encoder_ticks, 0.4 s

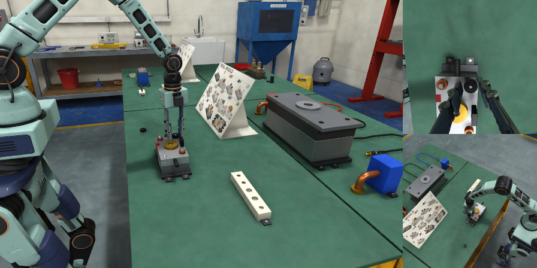R joints -23 43 -10 104 13 34 77, 507 130 92, 1 1 -100, 95 31 1, 37. Torso joints 429. Base. Camera 361 -832 552, 23 87 -43, 97 -25 0
1789,2539,1935,3228,2196,2431,2924,37,429,0,0,2048

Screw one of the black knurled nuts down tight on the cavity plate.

1911,2537,2087,3220,2023,2436,2444,37,429,0,0,2048
